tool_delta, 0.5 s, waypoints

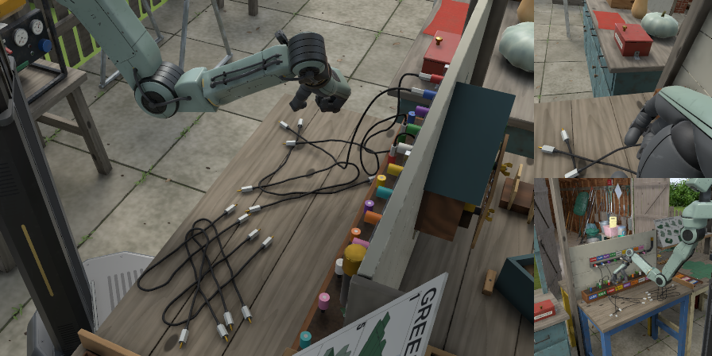R 105 791 1114, -31 91 27, 85 14 50, 21, tips 22 28 129, 23 84 130, 8 52 90, -13 48 80. Base. Camera 980, 0 68 74, 100 0 0

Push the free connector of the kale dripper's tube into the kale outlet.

R510519571516473427501t500500500i500500500m499500500r500500500 B500500500
